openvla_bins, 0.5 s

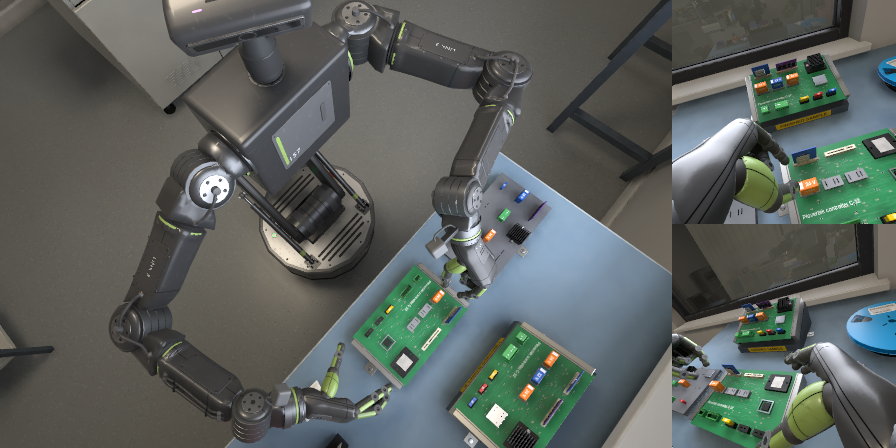R 54 286 684, 58 -48 65, 76 61 -23, 96, tips 15 -12 123, 21 106 124, 4 106 125, -13 107 122, -28 104 102. L 244 133 716, -19 57 80, -80 -57 21, 11, tips 15 -28 125, 15 -65 125, 7 -43 74, -10 -40 66, -22 -39 60. Base. Camera 842, -6 -28 -96

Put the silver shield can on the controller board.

128 128 128 128 128 128 255 128 128 128 128 128 128 128 128 128 128 128 128 128 128 128 128 128 128 128 128 128 170 128 159 128 128 97 128 128 128 128 128 128 128 128 128 128 128 128 128
